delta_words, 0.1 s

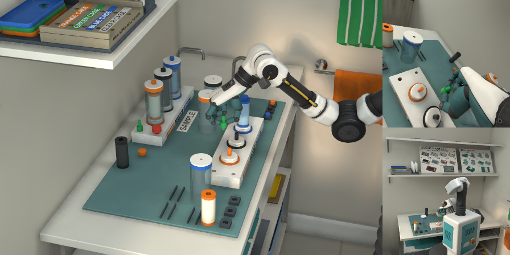R 84 938 1586, -3 100 -2, -98 -3 -18, 7, tips 18 31 106, 18 62 108, 6 45 63, -10 43 55, -22 42 51. Base. Camera 1889, 0 51 86, 100 1 0

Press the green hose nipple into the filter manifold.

R left 14 down 25 near 51 ccw 1 close 7t501505497i501493497m500500500r500499500l501500500 B500500500
